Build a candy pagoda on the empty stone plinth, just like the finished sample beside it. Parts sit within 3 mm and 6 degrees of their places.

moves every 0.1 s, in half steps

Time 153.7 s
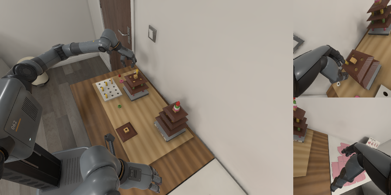C550 R501643276500600499600500494096t517487622i529606623m506607625r482607621e414611216 L477657448501600500400501490029t516477624i526430625m506431624r487460566e367641454

R498500499 L420540483500510500500
L411550483499510502500e396486510
L413556484499512502500e400486503
L419558485499512502500e408502495
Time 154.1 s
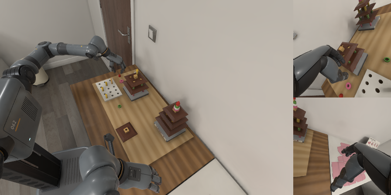C550 R500643276500600499600500494096t517487622i529606623m506607625r482607621e414611216 L456668444502600501400502500029t516477624i526430625m506431624r487460566e346639456

L429556486499510502500
R501500498 L435554487500510500500
L429558486500510500500
L421562486499510502500
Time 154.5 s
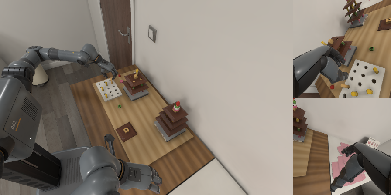C550 R501643276500600499600500494096t517487622i529606623m506607625r482607621e413611216 L441681440502600500400502507029t516477624i526430625m506431624r487460566e329645452

L421564486499510502500
R499500502 L427564487499510502500
L445556490499508502500
L462544494499506502500
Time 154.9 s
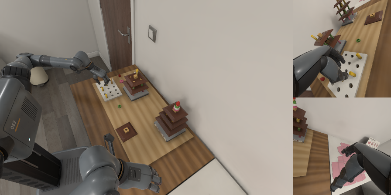C550 R500643276500600499600500494096t517487622i529606623m506607625r482607621e414611216 L427693438502600500401502514029t516477624i526430625m506431624r487460566e314652444

L482528497
R501500498 L495516497500502500500
L501508498
hold
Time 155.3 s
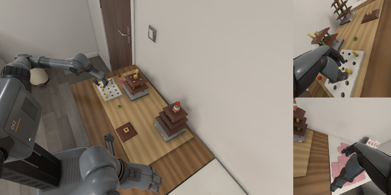C550 R501643276500600499600500494096t517487622i529606623m506607625r482607621e413611216 L426696437502600500401502515029t516477624i526430625m506431624r487460566e312654442

hold
hold
L499512502499500502500t500494500i500505500m500504500
L501522504
